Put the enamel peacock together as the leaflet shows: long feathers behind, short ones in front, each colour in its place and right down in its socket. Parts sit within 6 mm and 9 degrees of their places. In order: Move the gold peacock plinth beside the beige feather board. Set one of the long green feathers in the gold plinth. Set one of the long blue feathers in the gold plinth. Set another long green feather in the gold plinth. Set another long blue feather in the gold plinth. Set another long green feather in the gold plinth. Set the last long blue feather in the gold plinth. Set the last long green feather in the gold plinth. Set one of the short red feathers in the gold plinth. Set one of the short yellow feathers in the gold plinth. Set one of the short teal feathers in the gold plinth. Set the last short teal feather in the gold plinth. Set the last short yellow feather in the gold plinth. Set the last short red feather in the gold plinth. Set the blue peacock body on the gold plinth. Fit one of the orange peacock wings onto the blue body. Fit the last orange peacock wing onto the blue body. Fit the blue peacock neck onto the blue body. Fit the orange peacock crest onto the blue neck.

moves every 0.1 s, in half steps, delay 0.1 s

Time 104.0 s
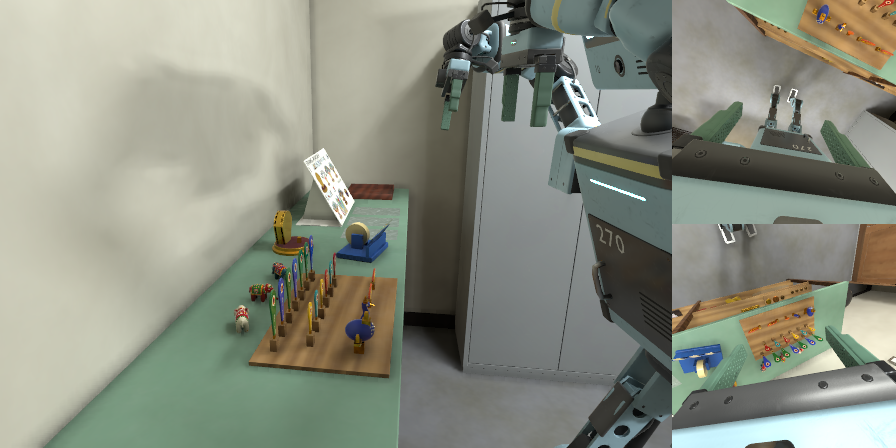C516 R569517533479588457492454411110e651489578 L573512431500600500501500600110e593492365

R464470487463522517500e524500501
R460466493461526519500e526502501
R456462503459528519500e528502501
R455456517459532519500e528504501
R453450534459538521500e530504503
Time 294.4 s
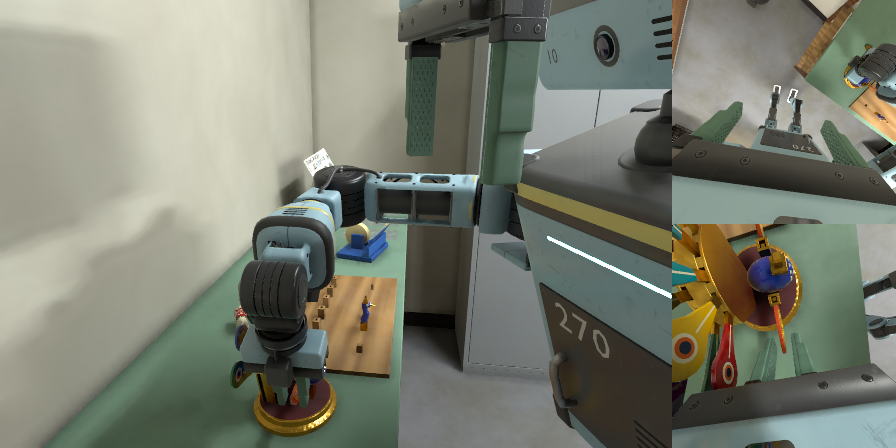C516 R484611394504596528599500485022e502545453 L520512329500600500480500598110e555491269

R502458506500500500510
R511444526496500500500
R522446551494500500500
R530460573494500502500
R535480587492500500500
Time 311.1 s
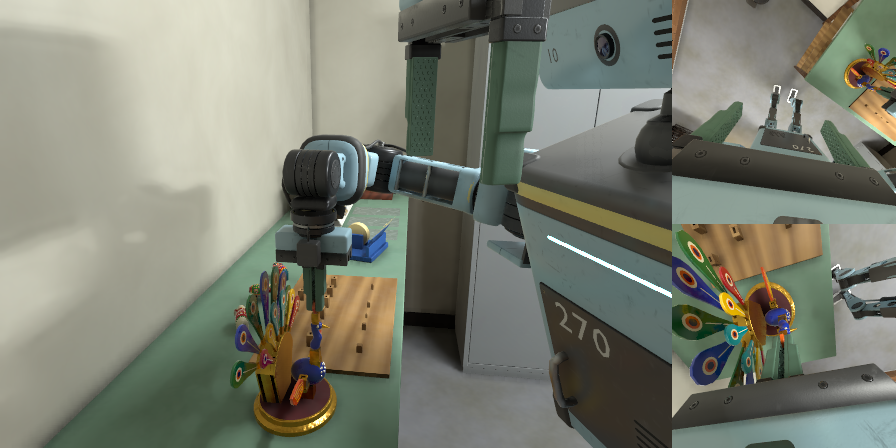C516 R492583415499600499599501483004e522538487 L520512329500600500480500598110e555491269

hold
hold
hold
hold
hold
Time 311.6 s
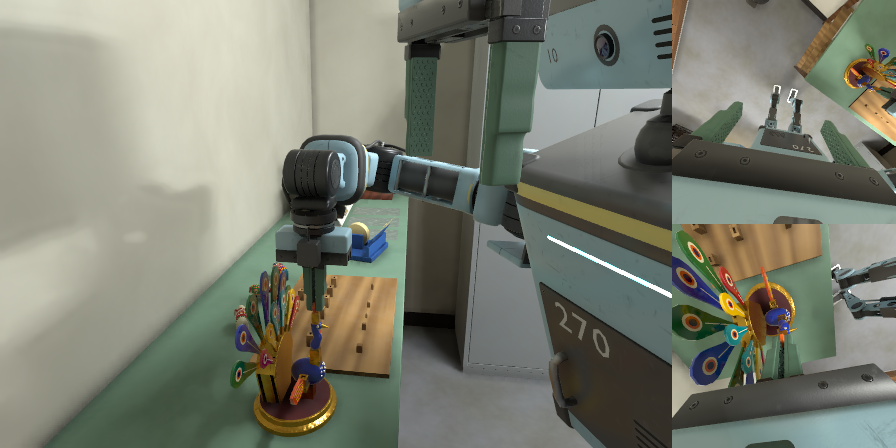C516 R492583415499600499599501483004e522538487 L520512329500600500480500598110e555491269

R498500500500500500522
hold
R500500500
hold
hold
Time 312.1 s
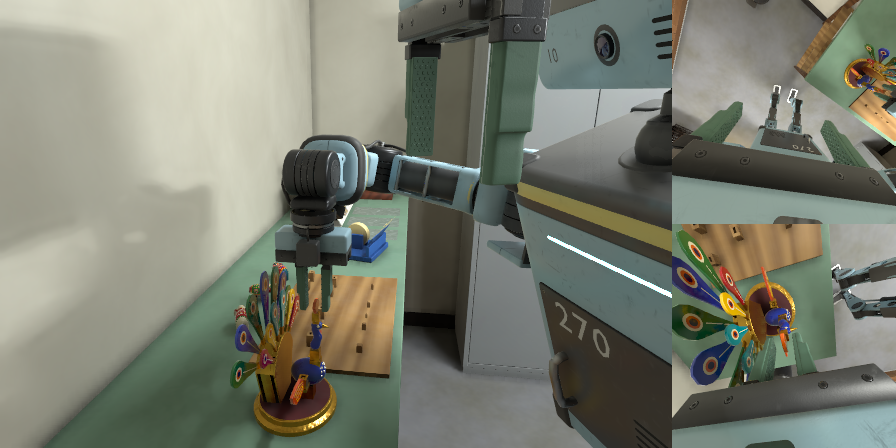C516 R492583415499600499599501483026e522538487 L520512329500600500480500598110e555491269

hold
R500484500
R504464502
R520446503
R538438505
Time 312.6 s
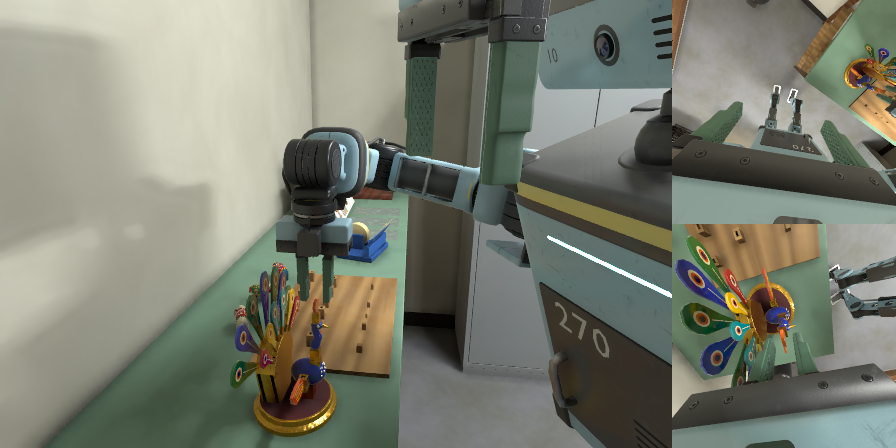C516 R493578415499600499599501483026e522537487 L520512329500600500480500598110e555491269

R560444506
R576460510
R578468509e525478517
R574472510
R558480506
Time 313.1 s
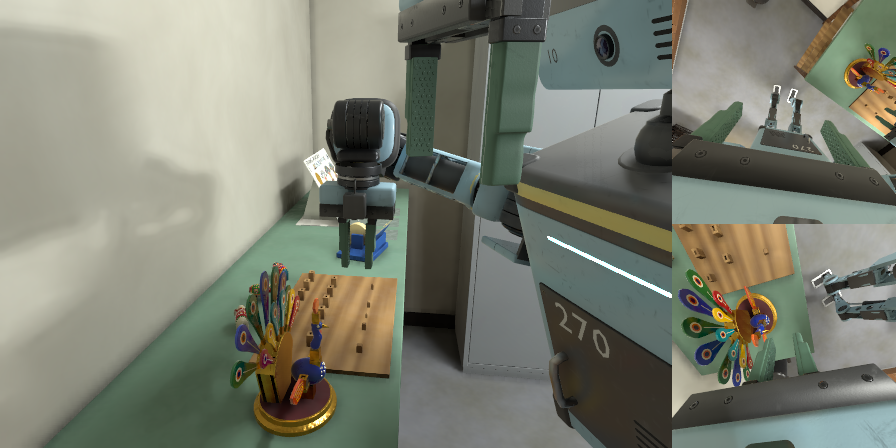C516 R511565418498600499599501483026e527531491 L520512329500600500480500598110e555491269

R540486505
R520494501
hold
R500500500
hold
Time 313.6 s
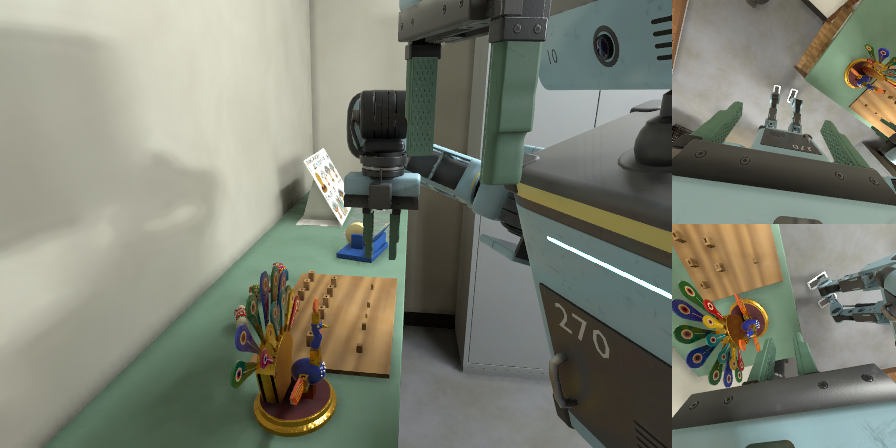C516 R518563418499600499599501483026e530529493 L520512329500600500480500598110e555491269

hold
hold
hold
hold
hold
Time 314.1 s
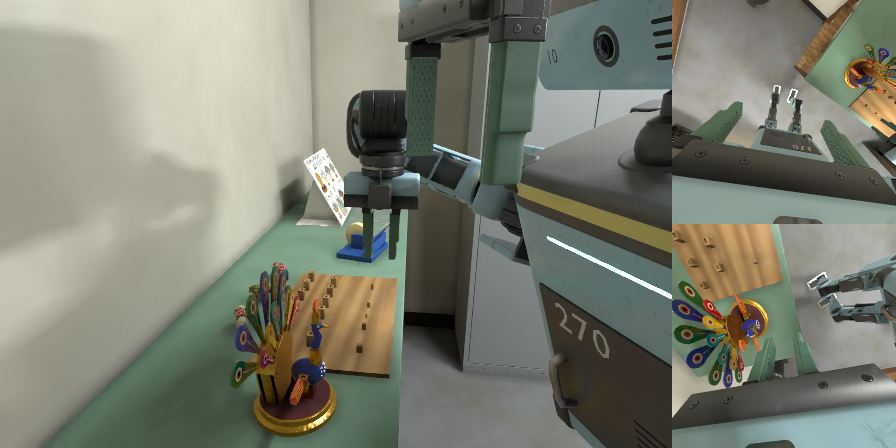C516 R518563418499600499599501483026e530529493 L520512329500600500480500598110e555491269

hold
hold
hold
hold
hold
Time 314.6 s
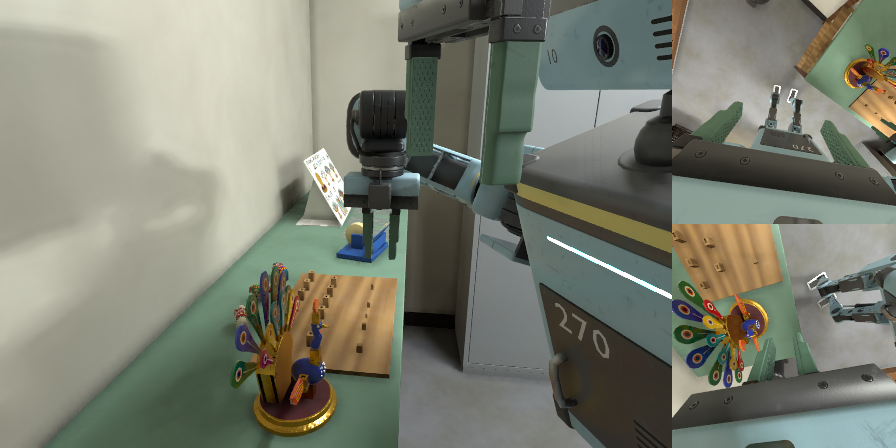C516 R518563418499600499599501483026e530529493 L520512329500600500480500598110e555491269

done
